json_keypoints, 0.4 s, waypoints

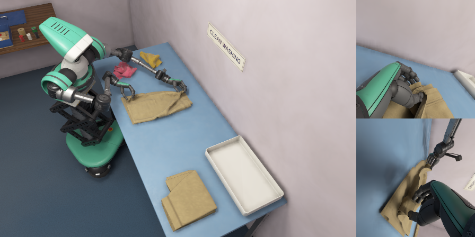R 374 96 844, 56 -57 -60, 71 70 0, 27, tips 15 26 125, 21 68 125, 4 68 125, -12 69 122, -28 71 109. L 724 285 853, 66 -67 -34, -71 -71 0, 28, tips 15 -25 124, 21 -68 126, 4 -68 125, -13 -68 122, -27 -70 109. Base. Camera 1150 -1123 2320, -19 60 -77, 94 33 2
{"right": {"points": [306.5, 164.0, 916.7, 356.7, 79.1, 844.3, 390.6, 112.4, 844.3], "thumb": [14.7, 25.6, 124.6], "index": [20.9, 68.2, 125.2], "middle": [4.1, 68.0, 125.3], "ring": [-12.3, 68.6, 121.5], "little": [-27.6, 70.8, 109.3]}, "left": {"points": [644.3, 365.4, 894.4, 706.7, 268.5, 853.3, 740.8, 302.4, 853.1], "thumb": [14.6, -25.0, 124.5], "index": [20.9, -67.8, 125.6], "middle": [3.9, -68.2, 125.4], "ring": [-12.6, -68.4, 121.6], "little": [-27.3, -70.5, 109.2]}, "base": [0.0, 0.0, 0.000]}

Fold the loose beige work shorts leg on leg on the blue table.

{"right": {"points": [302.5, 167.1, 920.5, 351.3, 84.6, 844.4, 385.0, 118.8, 844.2], "thumb": [14.8, 25.2, 124.6], "index": [21.5, 68.6, 125.1], "middle": [4.2, 68.1, 125.3], "little": [-27.6, 71.0, 109.3]}, "left": {"points": [641.5, 372.2, 895.0, 703.0, 275.2, 852.6, 737.5, 309.0, 852.7], "thumb": [14.7, -25.0, 124.3], "index": [20.9, -67.9, 125.6], "middle": [3.9, -68.0, 125.5], "ring": [-12.6, -68.5, 121.6], "little": [-27.4, -70.3, 109.3]}}
